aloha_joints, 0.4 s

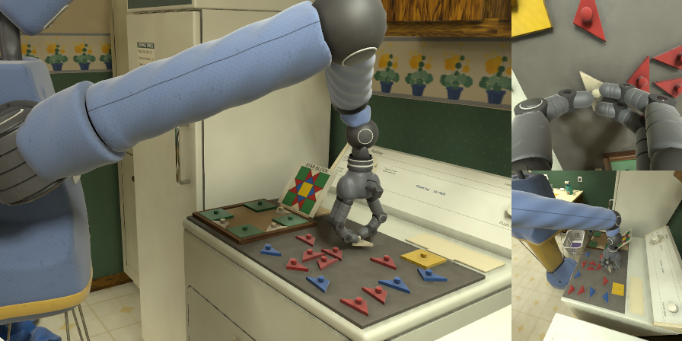R joints 116 23 -122 99 -66 20 -18, 800 -99 33, 1 0 -100, -100 -1 -1, 4, tips 0 -16 158, 15 13 160, -15 8 159. Torso joints 647. Base. Camera 153 -1168 523, 33 91 -25, 94 -33 1
[2.031, 0.406, -2.134, 1.719, -1.144, 0.351, -0.308, 0.03, 0.000, -0.016, 0.158, 0.015, 0.013, 0.160, -0.015, 0.008, 0.159, 0.647, 0.000, 0.000, 0.000]

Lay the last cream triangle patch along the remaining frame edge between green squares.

[2.073, 0.362, -2.116, 1.756, -1.144, 0.382, -0.386, 0.00, 0.000, -0.013, 0.157, 0.015, 0.010, 0.159, -0.015, 0.008, 0.159, 0.647, 0.000, 0.000, 0.000]
